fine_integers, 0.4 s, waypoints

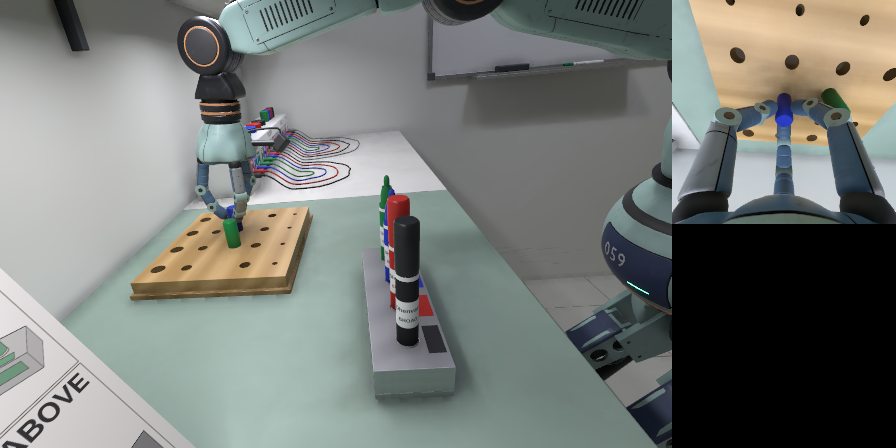R 688 -45 64, 10 0 -100, 42 91 4, 19, tips 0 -17 147, 15 9 147, -15 9 147. Base. Camera 475 514 277, 6 -91 -41, -100 -3 -9
68775,-4460,6390,6587,29768,335,1860,0,-1715,14691,1521,880,14739,-1489,855,14718,0,0,0

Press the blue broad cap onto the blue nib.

68781,-4456,6477,6587,29762,335,91,0,-918,14292,377,257,14088,-395,209,14066,10,1,0
